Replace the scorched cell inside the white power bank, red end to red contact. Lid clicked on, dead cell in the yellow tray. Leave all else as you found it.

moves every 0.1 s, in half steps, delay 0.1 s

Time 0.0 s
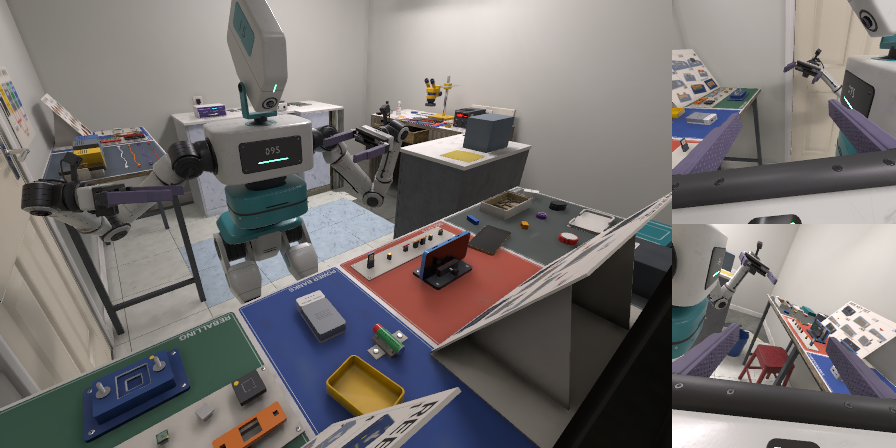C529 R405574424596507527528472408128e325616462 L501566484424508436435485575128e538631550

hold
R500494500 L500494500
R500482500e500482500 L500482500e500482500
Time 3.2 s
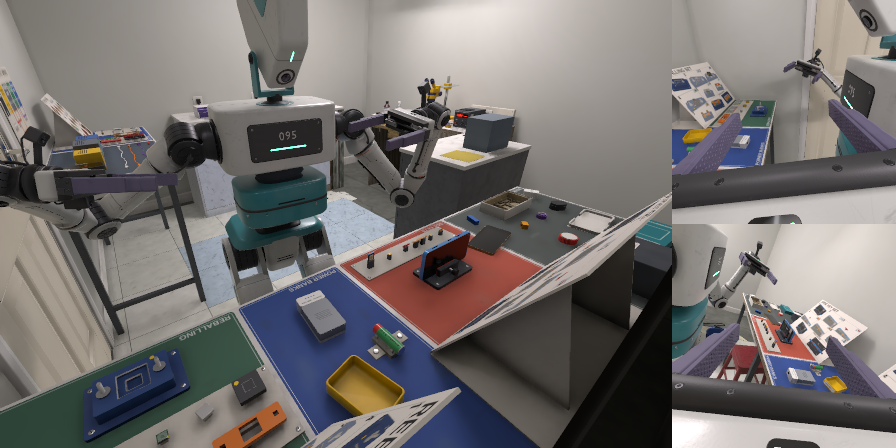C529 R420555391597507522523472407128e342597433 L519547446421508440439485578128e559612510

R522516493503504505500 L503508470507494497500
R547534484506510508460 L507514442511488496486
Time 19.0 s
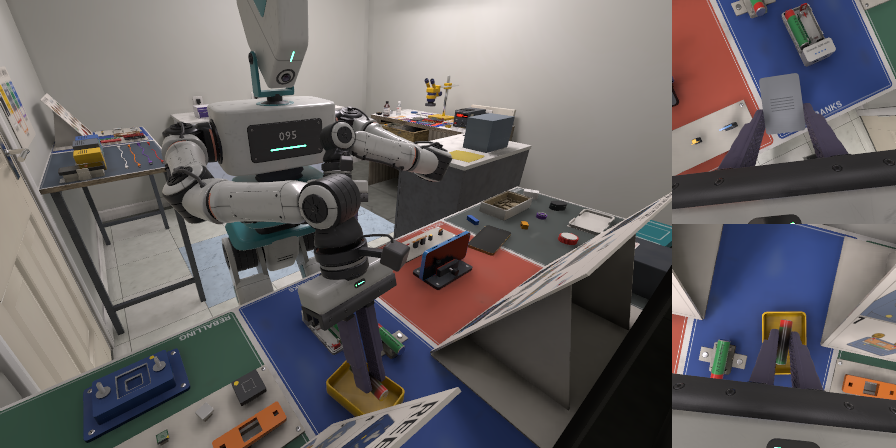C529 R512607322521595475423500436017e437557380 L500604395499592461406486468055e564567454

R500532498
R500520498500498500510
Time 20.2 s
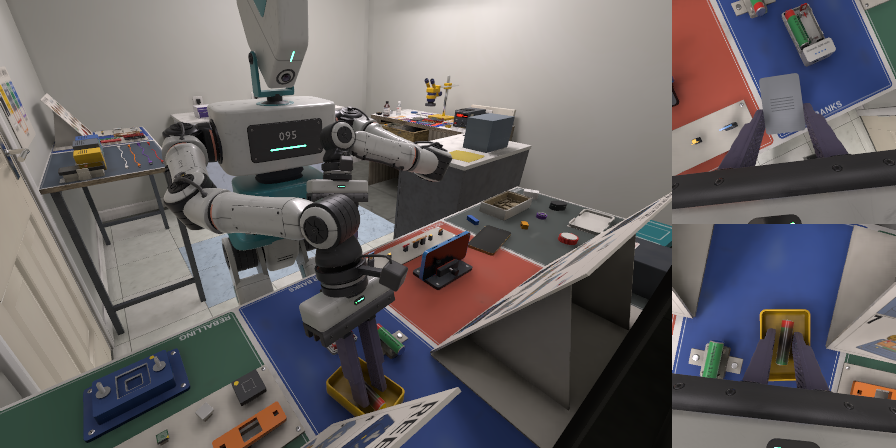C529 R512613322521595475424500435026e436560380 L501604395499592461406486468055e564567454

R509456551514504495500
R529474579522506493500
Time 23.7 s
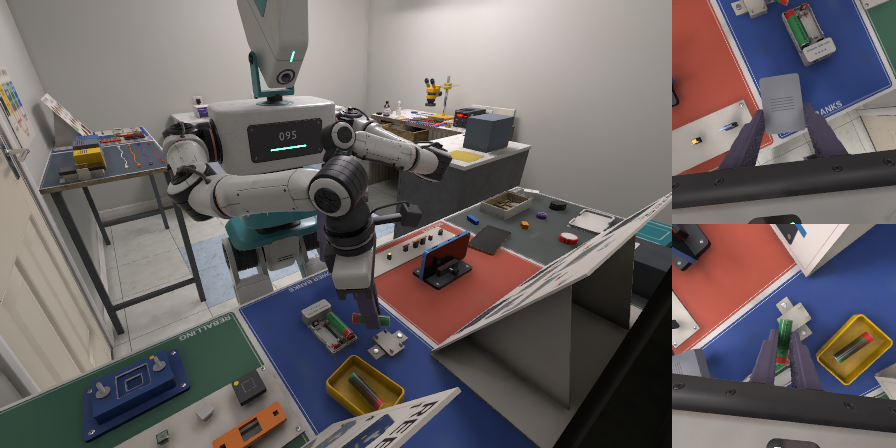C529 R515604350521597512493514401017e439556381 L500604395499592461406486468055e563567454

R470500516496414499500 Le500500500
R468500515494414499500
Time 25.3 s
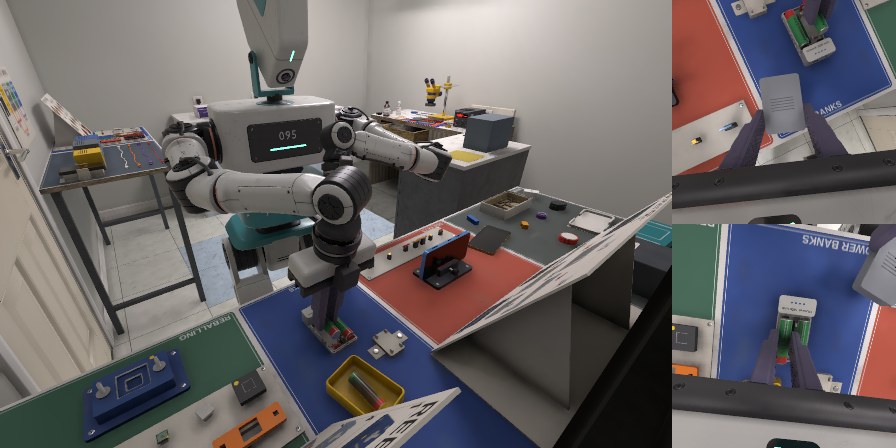C529 R494608352488598516581500559017e438553381 L500604395499592461406486468055e563567454

hold
hold
R498512500
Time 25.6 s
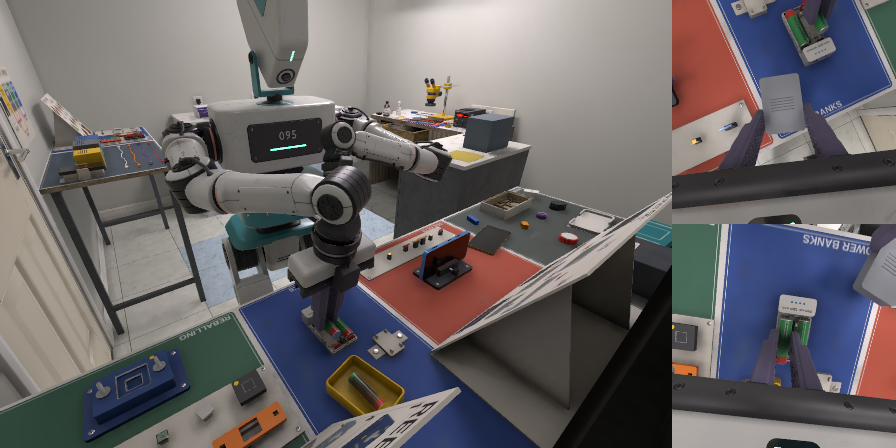C529 R494608352489598516581500559017e438553381 L500604395499592461406486468055e563567454

R498524501
R498524501
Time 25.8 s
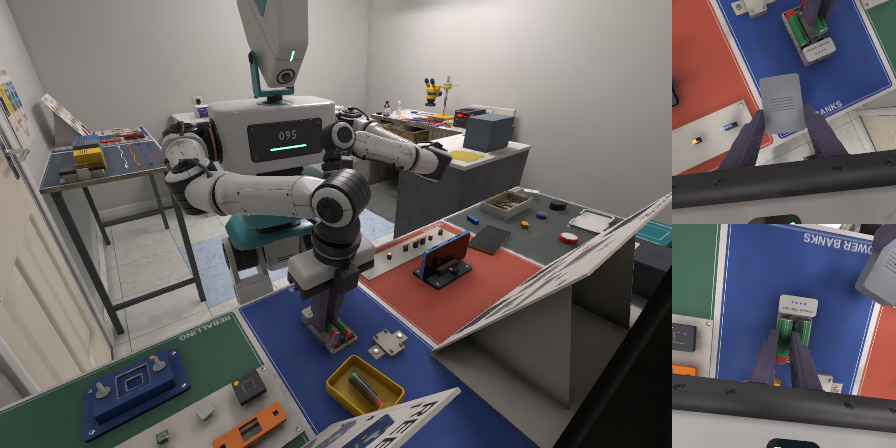C529 R494610352488598516581500559017e438553381 L500604395499592461406486468055e563567454

R500516500
R500514498
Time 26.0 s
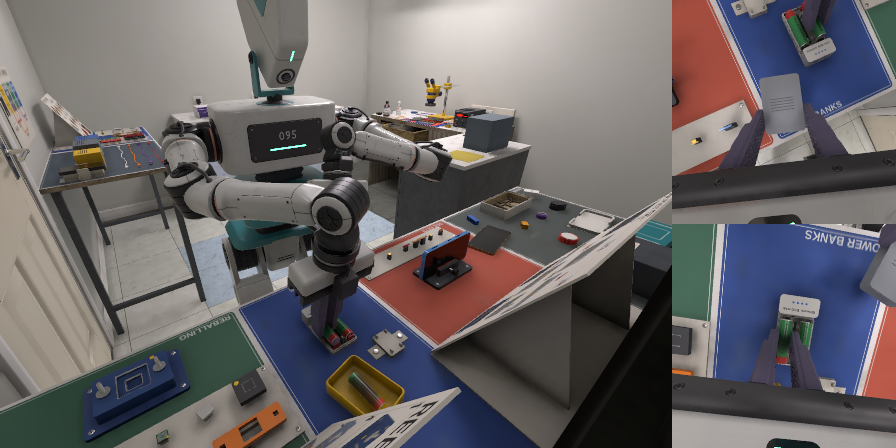C529 R493612352488598516581500559017e437555380 L500604395499592461406486468055e563567454

R500514500500498500500
hold
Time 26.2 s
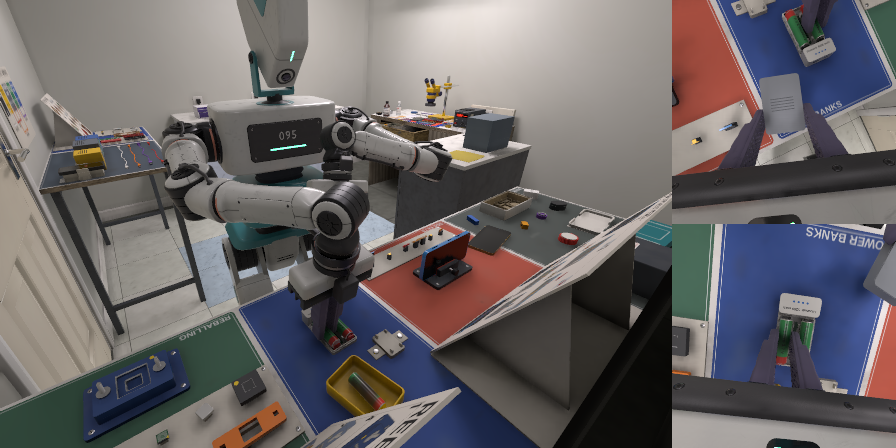C529 R493614352488598516581500559017e437556380 L500604395499592461406486468055e563567454

hold
R500504500
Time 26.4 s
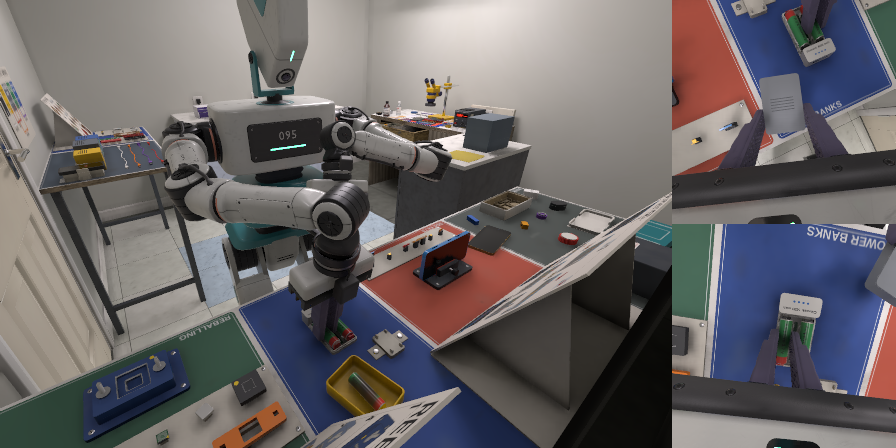C529 R494614352488598515580500560017e437556380 L500604395499592461406486468055e563567454

hold
hold
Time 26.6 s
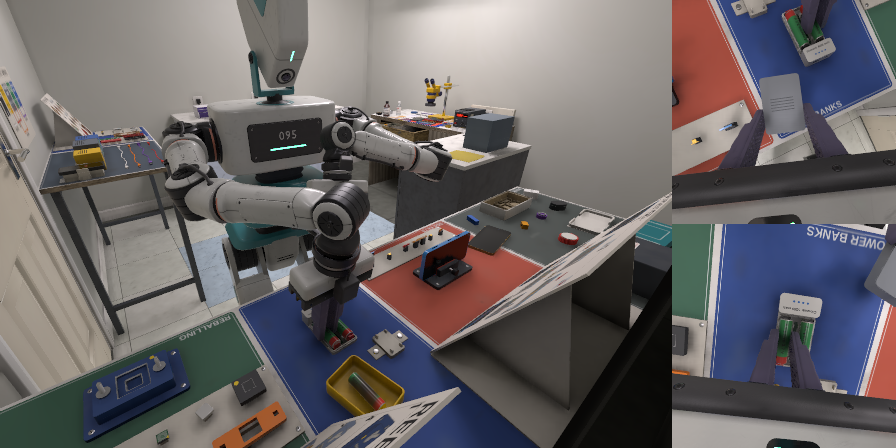C529 R494614352488598516580500560017e437556380 L500604395499592461406486468055e564567454

R500504500500500500510
R498504500500500500504
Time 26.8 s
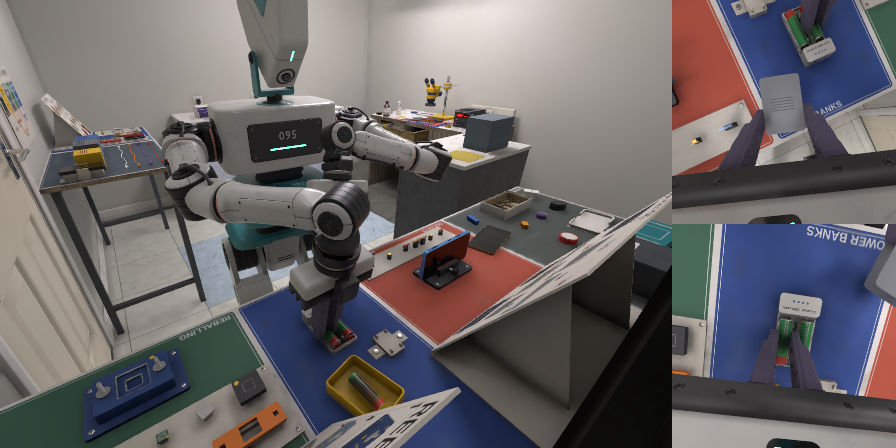C529 R494614352488598515580500560017e437556380 L500604395499592461406486468055e564567454

hold
hold
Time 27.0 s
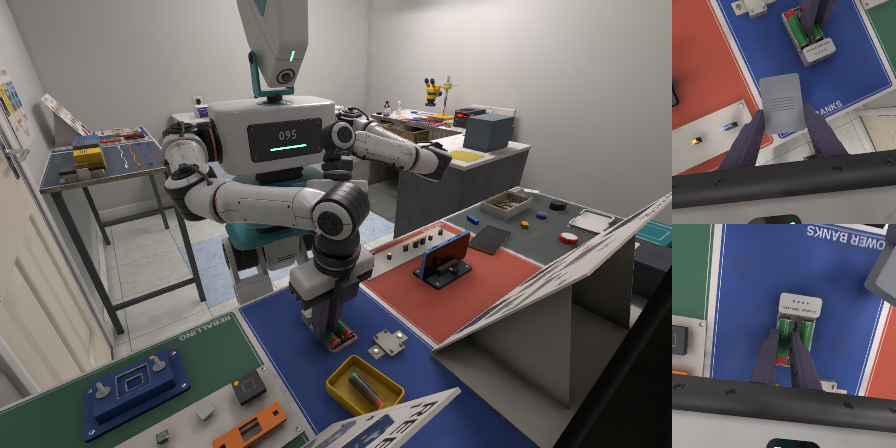C529 R494614352489598515580500560017e437556380 L500604395499592461406486468055e564567454

hold
hold
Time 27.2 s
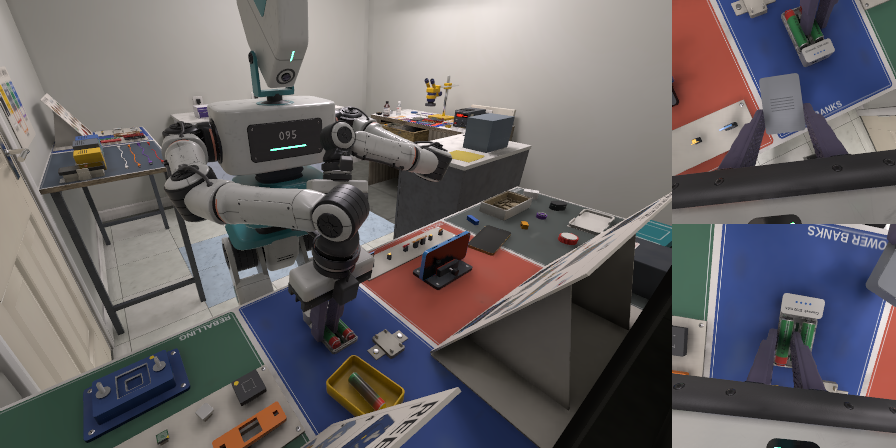C529 R493614352488598515580500560021e437556380 L500604395499592461406486468055e564567454

hold
R503476495 L498498475502494499500
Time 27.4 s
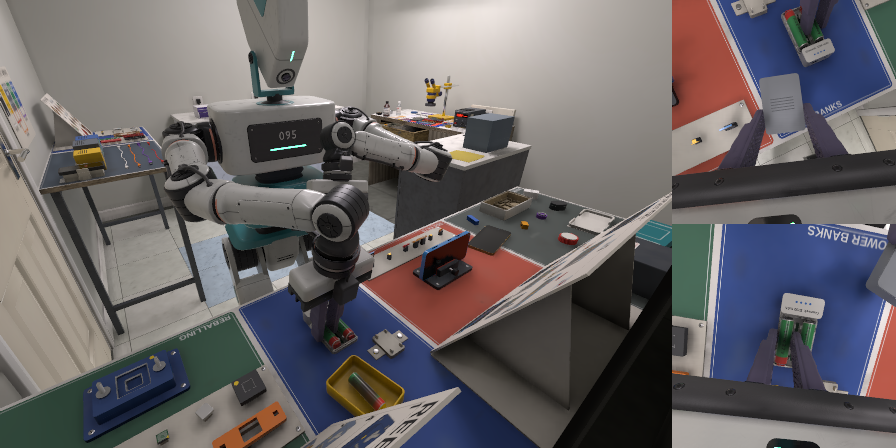C529 R493614352488598515580500560021e437556380 L500604395499592461406486468055e563567454

R504454484498500500500 L494496445503488497500
R498456465489500493500 L491496424504484493500
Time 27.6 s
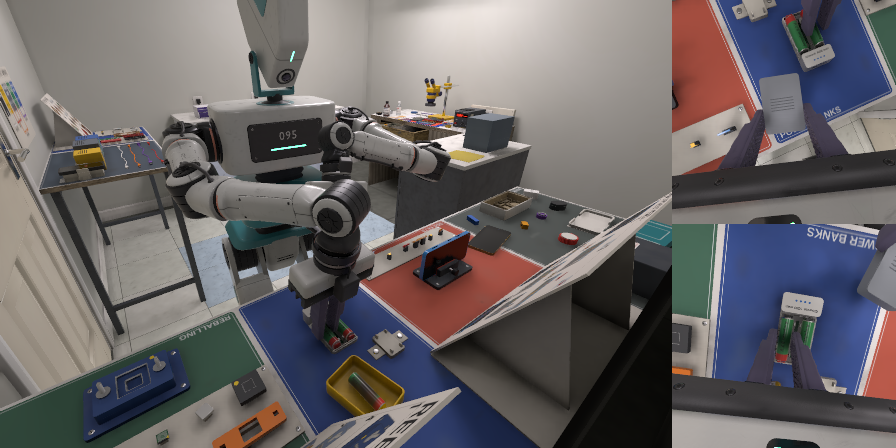C529 R494610351489598515580500560021e438555381 L500604391501592462407487465055e562566452

R488470444479500485500 L490496411504480491500
R481482432475500482500 L487498405504478491500
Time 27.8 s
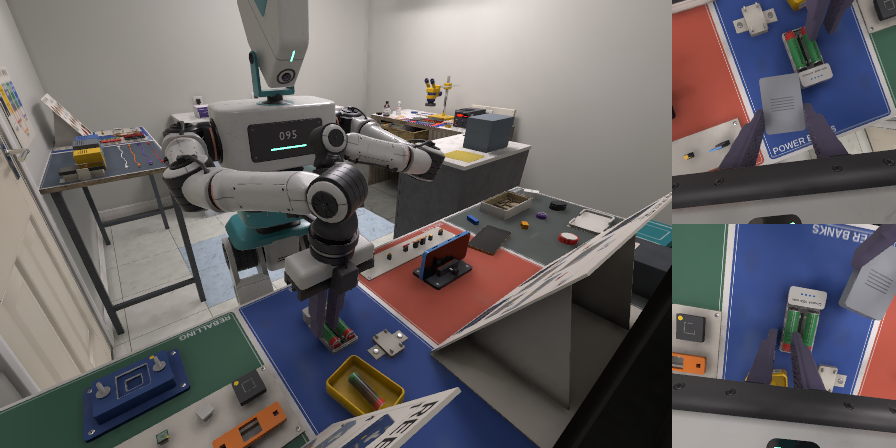C529 R493606347492599510580501560021e437552380 L499603382507593464410491458055e556564447

R479492429474500481500 L489504407504480491500
R479498431472500481500 L492508412502482492500
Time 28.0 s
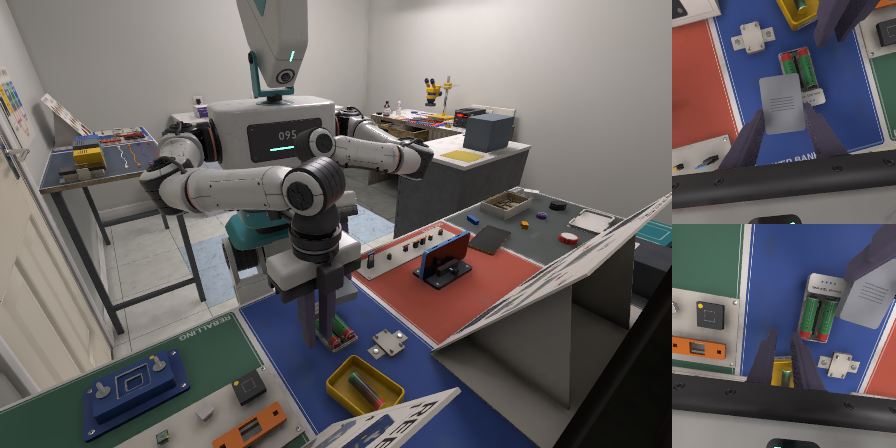C529 R491605339499600500580501560021e430551377 L498604371513594468413495451055e547560440

R479498431472500481500 L491510422501484494500
R480498436475500484500 L494516447499488496500
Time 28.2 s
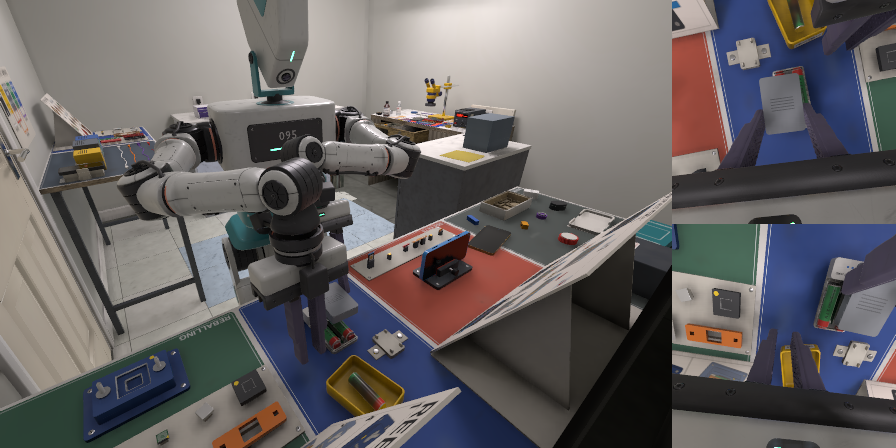C529 R488604329508599486580502560021e418553374 L496605360518594472418499443055e533557434

R482498444479500485500 L497520470497494495500
R487498458482500488500 L501514488499498498500
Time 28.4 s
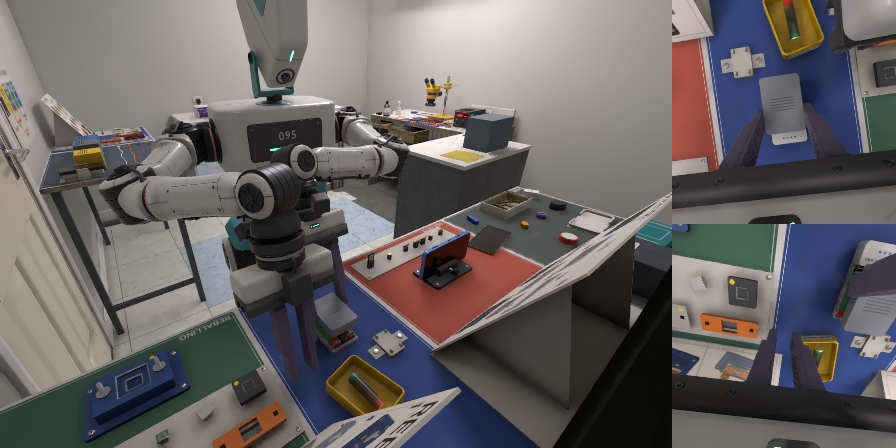C529 R486604323514597478580502559021e412555373 L496607357521594472419500441055e529557433

R492498471488500491500
R497500487 L500500500
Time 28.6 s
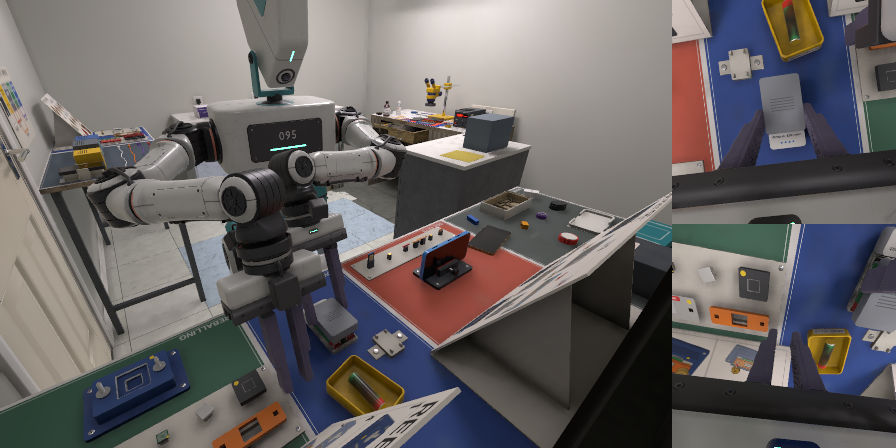C529 R485604320516595474580503559021e410555373 L496608356521594472419501441055e529557432

R499500496
hold
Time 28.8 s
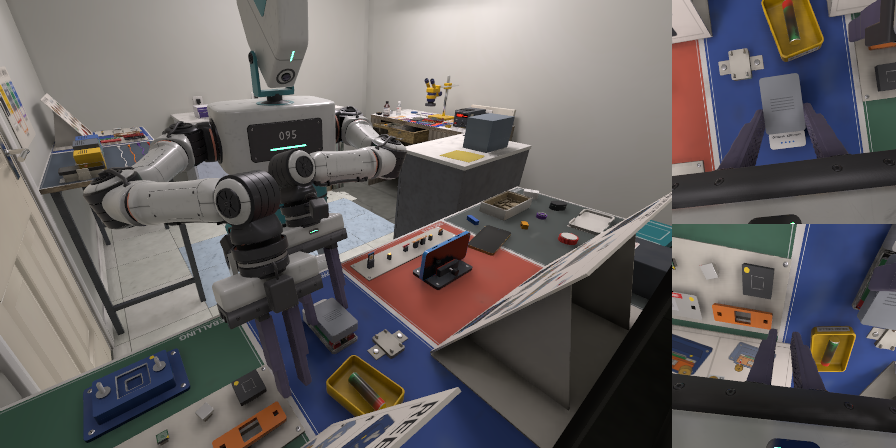C529 R485604319517595472580502559021e408556373 L496608356521594472419500441055e529557433

hold
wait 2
L500512500
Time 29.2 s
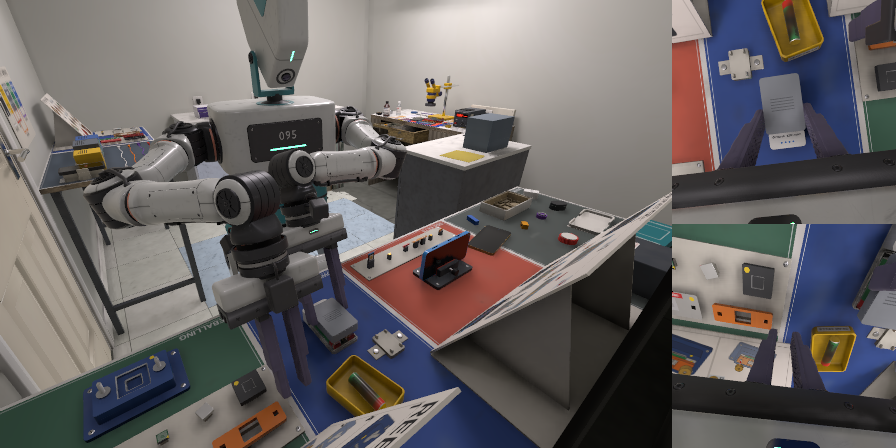C529 R485604319517595473580502559021e408555373 L496608356521594472419500441055e529557433

L500524502500500502500
L501524502
